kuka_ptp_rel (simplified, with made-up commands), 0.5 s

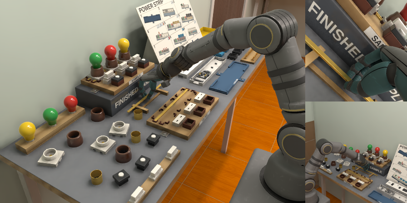R joints 16 25 -1 101 51 16 -62, 581 -109 22, 13 0 -99, 99 0 13, 4, tips 13 31 105, 20 48 105, 5 48 106. Torso joints 411. Base. Camera 92 645 578, 44 -71 -54, -85 -52 0

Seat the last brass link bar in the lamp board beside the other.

PTP_REL {A1 -2.62, A2 -6.44, A3 -4.02, A4 3.59, A5 -4.77, A6 3.70, A7 5.09}
GRIP(0.0)
